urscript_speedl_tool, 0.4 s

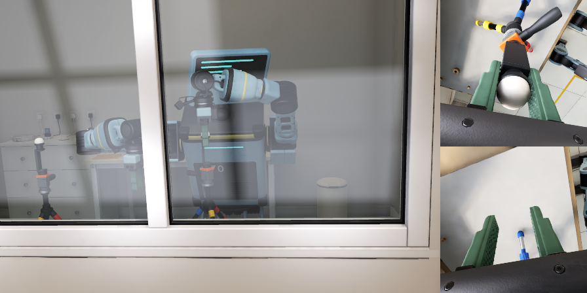R -322 426 1666, -1 100 0, 22 0 98, 38. L -62 264 1593, 0 100 0, -4 0 100, 31. Base. Camera 643, -1 17 98, 100 4 0

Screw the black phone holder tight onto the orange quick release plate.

speedl(in_tool([0.000, 0.000, 0.000, 0.00, 0.00, 0.00]), a=5) # right
rq_move(167) # right
speedl(in_tool([0.000, 0.000, 0.000, 0.01, 0.00, 0.10]), a=5) # left
rq_move(193) # left
set_base([0.000, 0.000, 0.000])
